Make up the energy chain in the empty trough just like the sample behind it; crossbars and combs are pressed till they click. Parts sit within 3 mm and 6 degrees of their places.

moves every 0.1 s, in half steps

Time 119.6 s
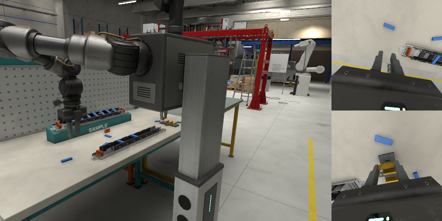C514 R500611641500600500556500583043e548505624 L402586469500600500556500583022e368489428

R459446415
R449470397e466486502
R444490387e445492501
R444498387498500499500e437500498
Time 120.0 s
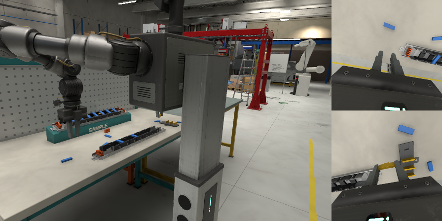C514 R491601622500600501556500583043e544501624 L402586469500600500556500583022e368489428

R445502385e429506496
R445500385e418514491
R445500385e411512487
R444500387
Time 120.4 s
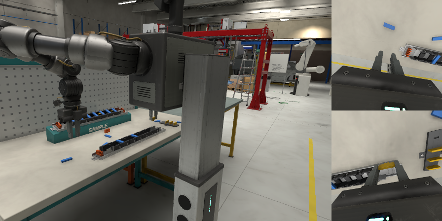C514 R481601600500600500556500583043e529503623 L402586469500600500556500583022e368489428

R444500387
R444500387
R445500385
R445500385e385510449
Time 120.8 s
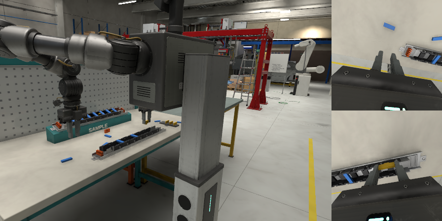C514 R472602581500600500556500583043e509506617 L402586469500600500556500583022e368489428

R444500387
R444500387
R444500387e386490421
R445500388e391484415
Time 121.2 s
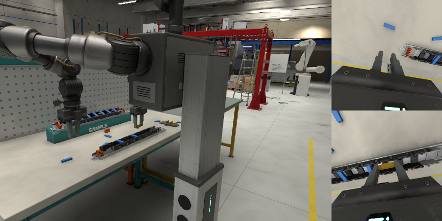C514 R460602556500600500556500583043e488507604 L402586469500600500556500583022e368489428

R447500389
R448504391
R455516406
R467530429
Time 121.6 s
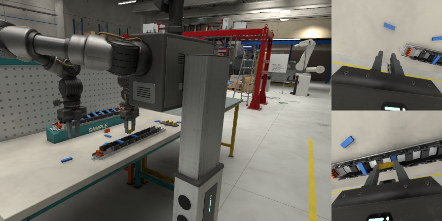C514 R451603536500600500556500583043e471508587 L402586468500600500556500583022e368489428

R481538459
R492536486
R498524499
hold
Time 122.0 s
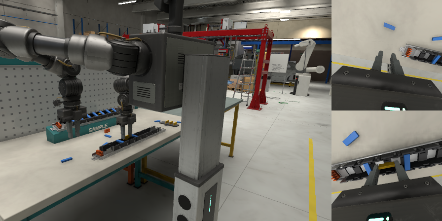C514 R448609531500600500556500583043e468513581 L402586469500600500556500583022e368489428

R502502501
hold
hold
R501508498502500501500
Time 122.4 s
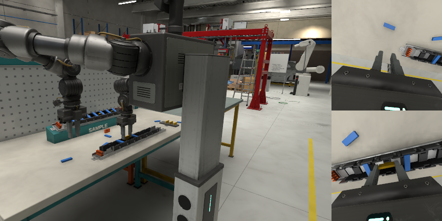C514 R449610531500600500556500583043e468514581 L402586469500600500556500583022e368489427

R503516499502500504500
R503520499502500504500
R500518500
R500514500
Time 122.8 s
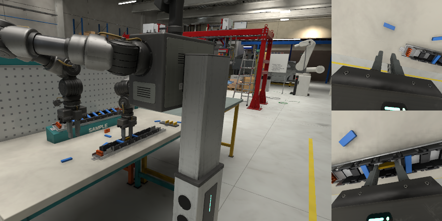C514 R449613531498600501556500583043e468516581 L402586469500600500556500583022e368489427

R500512500
R500514500
R500518500
hold
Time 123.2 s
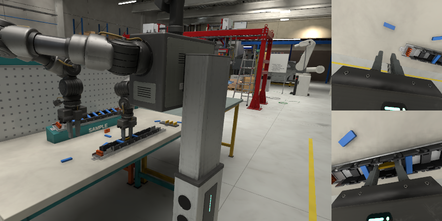C514 R449613531498600502556500583043e468517580 L402586468500600500556500583022e368489428

hold
R500506500
R500496500
hold
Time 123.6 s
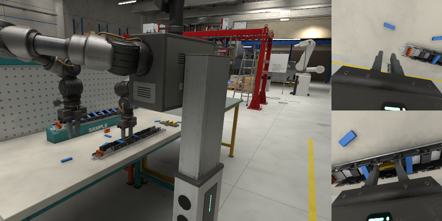C514 R449613531498600501556500583043e468517581 L402586469500600500556500583022e368489428

hold
R501500498
R501502498
R500508500
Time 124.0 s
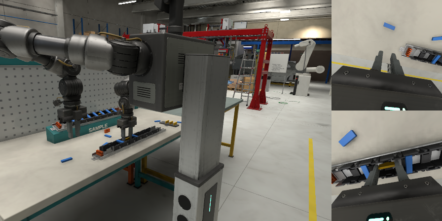C514 R449613530498600501556500583043e468517581 L402586469500600500556500583022e368489427

R499510502
R499514502
R499518502
hold
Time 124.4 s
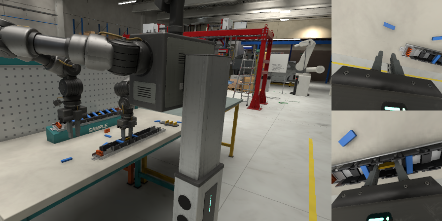C514 R449613530498600501556500583043e468517580 L402586468500600500556500583022e368489427

hold
hold
R499506502
R501496503
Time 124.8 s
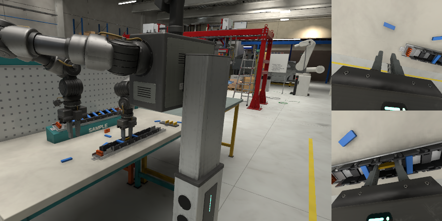C514 R449613530498600501556500583043e468517580 L402586468500600500556500583022e368489428

hold
R500496500
R501500498
R501502498
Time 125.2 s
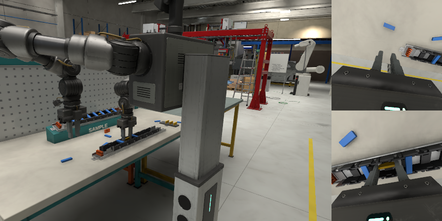C514 R449613531498600501556500583043e468516581 L402586469500600500556500583022e368489427

R500508500
R500510500
R500512500e498500496
R500516500e499508494
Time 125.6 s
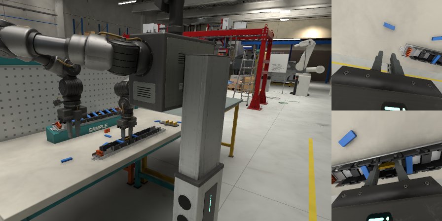C514 R449613531498600501556500583043e468517580 L402586469500600500556500583022e368489427

R500518500e499506497
Re501512498
hold
hold
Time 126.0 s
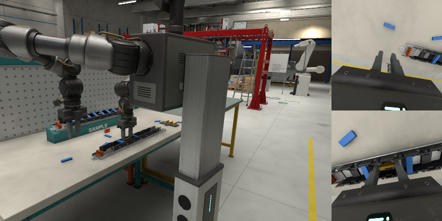C514 R449613531498600501556500583043e468516580 L402586468500600500556500583022e368489428

hold
R500506500500500500500
R499496502502500501500
hold
hold
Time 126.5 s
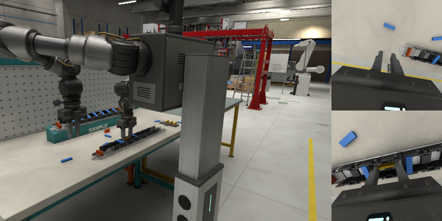C514 R448613531497600502556500583043e468516580 L402586469500600500556500583022e368489427

R503500499
R503502499
R501508498
R500510500
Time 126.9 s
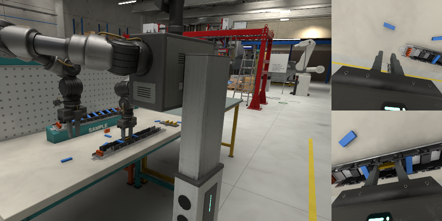C514 R449613531497600502556500583043e468516580 L402586469500600500556500583022e368489427

R500512500
R500510500
hold
hold
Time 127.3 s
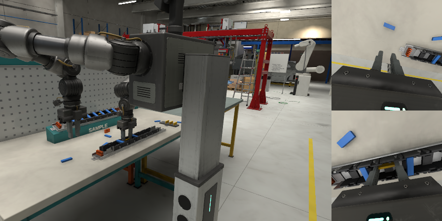C514 R448615531497600502556500583043e468517580 L402586469500600500556500583022e368489427

hold
hold
R502506501500500500510
hold
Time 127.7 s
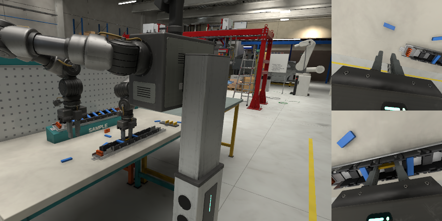C514 R448615531497600502556500583043e468517580 L402586469500600500556500583022e368489428

hold
hold
hold
R501498498
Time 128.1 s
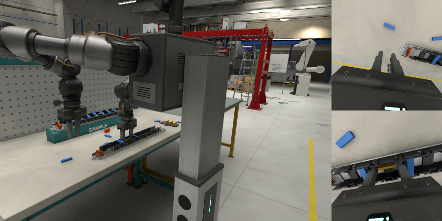C514 R449616531497600502556500583053e468518580 L402586469500600500556500583022e368489427

hold
hold
hold
R500478500
R502456504
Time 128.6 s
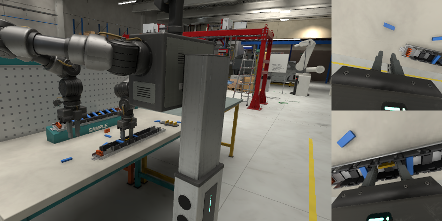C514 R449615531497600502556500583053e468517580 L402586469500600500556500583022e368489427

R518442523
R540450549500500500509
R559468575
R571484590498500499500
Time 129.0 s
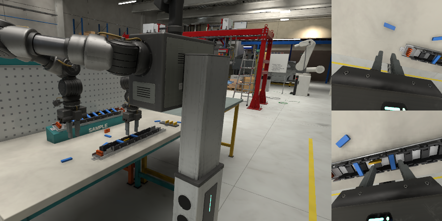C514 R455605538497600502556500583062e473509589 L402586468500600500556500583022e368489427

R575496595
R575500595e593490585
R576500593499500497500e599488579
R576500593e607486574
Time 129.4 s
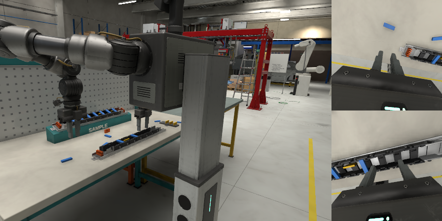C514 R470604559498600501556500583062e490507606 L402586469500600500556500583022e368489427

R578500594e616488568
R577500596
R577500596
R577500596499500497500
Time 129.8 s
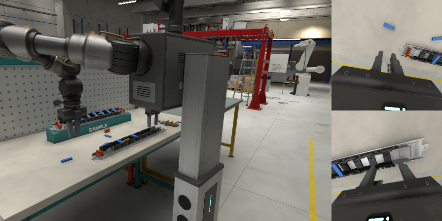C514 R485604577498600501556500583062e513505618 L402586469500600500556500583022e368489428

R576500593
R576500593
R577500596e631484517
R575500595e625484508
